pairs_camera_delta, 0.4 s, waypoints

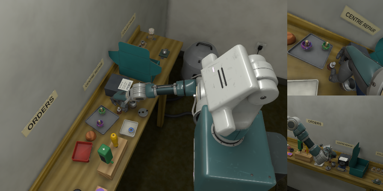R -135 69 1367, -12 67 73, -80 -51 33, 23, tips 16 20 106, 17 73 108, 6 44 76, -10 41 65, -22 40 59. Base. Camera 1185, 0 -59 -81

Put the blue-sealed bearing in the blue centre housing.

position x=+33 y=+37 z=-46 rotation rx=+3.5 ry=+2.6 rz=-2.0 grip=-1 thumb thumb_x=+0 thumb_y=+0 thumb_z=+0 index index_x=+0 index_y=+0 index_z=+0 middle middle_x=+0 middle_y=+0 middle_z=+0 ring ring_x=+0 ring_y=+0 ring_z=+1 little little_x=+0 little_y=+0 little_z=-1 | base forward=+0 left=+0 turn_left=+0.0
